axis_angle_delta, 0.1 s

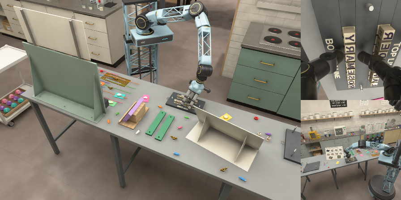R 763 150 44, -11 -20 -97, 65 -76 8, 24, tips 0 -25 175, 30 100 174, 0 23 177, -30 96 176. Base. Camera 1905 -542 1192, -71 23 -66, 31 95 -1

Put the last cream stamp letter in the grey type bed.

position: -0.1 0.0 0.6; rotation: -0.89 0.45 -0.09 0.1; gripper: 2.8; thumb: 0.0 -0.4 0.2; index: 0.0 0.1 -0.1; middle: 0.0 0.0 0.0; ring: 0.0 0.0 0.0
base: 0.0 0.0 0.0
